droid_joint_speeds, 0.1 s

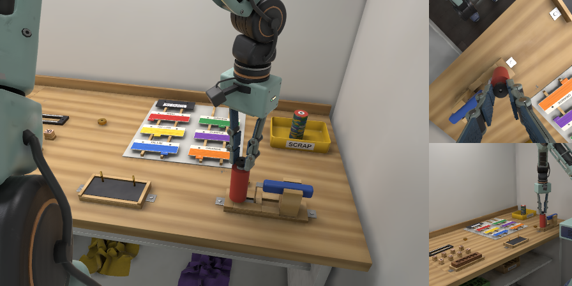R joints -17 37 -50 111 37 49 154, 453 -168 142, 1 0 -100, 45 89 0, 24. Torso joints 381. Base. Camera -67 -170 541, 81 10 -58, 15 -99 4

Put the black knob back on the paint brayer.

[-0.01, 0.03, -0.01, -0.03, -0.03, 0.05, 0.05, 0.73, 0.000, 0.000, 0.000, 0.00]
